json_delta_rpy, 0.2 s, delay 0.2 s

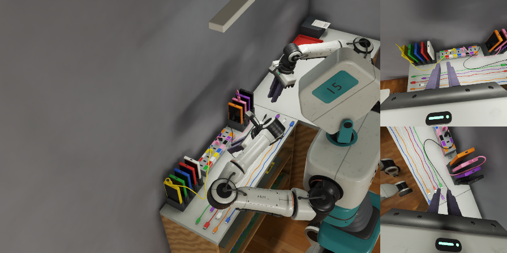R 456 -282 188, 24 13 -96, 82 -55 13, 20. L 441 101 244, 65 0 -76, 0 -100 -1, 20. Base. Camera -139 1036 1544, 44 -53 -72, -83 -55 -11

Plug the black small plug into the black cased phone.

{"right": {"position": {"x": 15.2, "y": -21.4, "z": -39.0}, "rotation": {"roll": -3.9, "pitch": 4.4, "yaw": 10.4}}}
